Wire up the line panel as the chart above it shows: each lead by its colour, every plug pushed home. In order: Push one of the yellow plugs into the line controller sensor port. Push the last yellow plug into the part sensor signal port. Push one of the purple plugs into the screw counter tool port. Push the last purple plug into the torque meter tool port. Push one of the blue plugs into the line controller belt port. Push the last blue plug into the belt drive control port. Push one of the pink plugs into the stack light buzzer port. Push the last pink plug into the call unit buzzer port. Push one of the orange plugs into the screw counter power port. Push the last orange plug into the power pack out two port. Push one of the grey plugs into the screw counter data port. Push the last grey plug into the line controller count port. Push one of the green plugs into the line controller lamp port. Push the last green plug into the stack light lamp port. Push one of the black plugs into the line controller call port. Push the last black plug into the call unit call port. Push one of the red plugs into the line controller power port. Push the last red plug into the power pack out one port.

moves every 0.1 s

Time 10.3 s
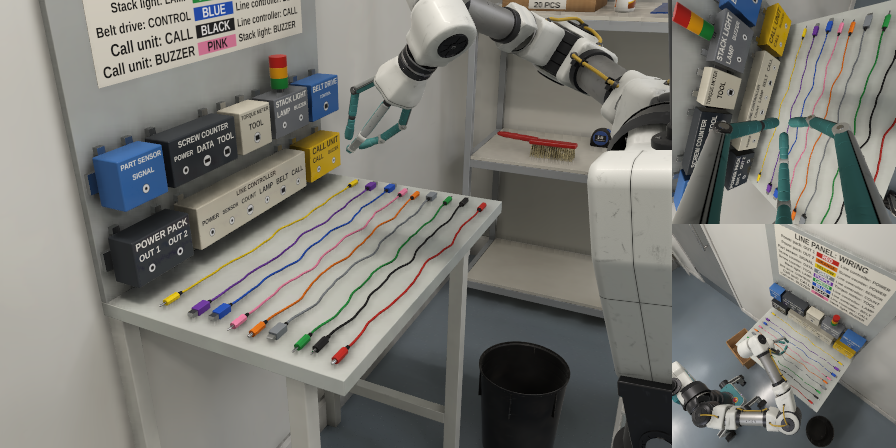C524 R507584539454574550550568445017t500485700i513507700m487507700e605552558

R498487500499500499500e500504496
R498495500e501509498
hold
hold
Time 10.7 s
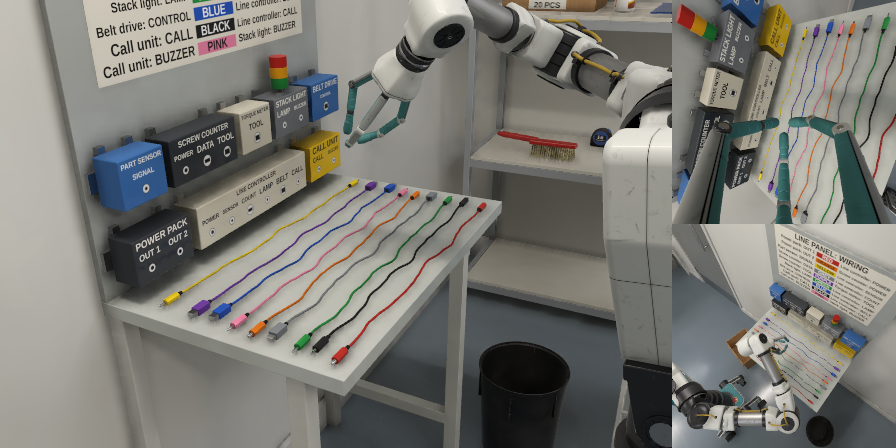C524 R507582539455575549550566445017t500485700i513507699m487507700e604553557

hold
hold
hold
R501500504501502500500
